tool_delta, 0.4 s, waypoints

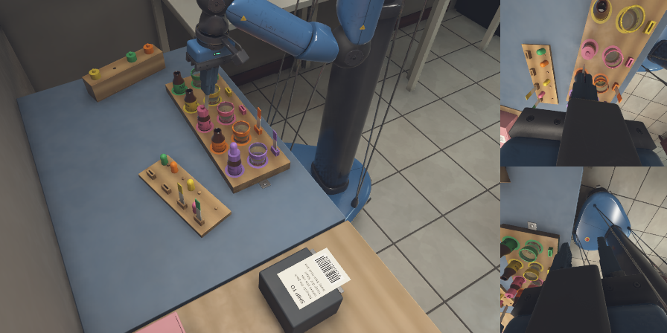R -85 648 1097, 0 100 0, 61 0 80, 46. L -99 617 747, -14 99 -3, 81 13 57, 1. Base. Camera 792, 0 77 63, 100 0 0

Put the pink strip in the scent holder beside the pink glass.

R500500500 L510579522487495507499 B500500500
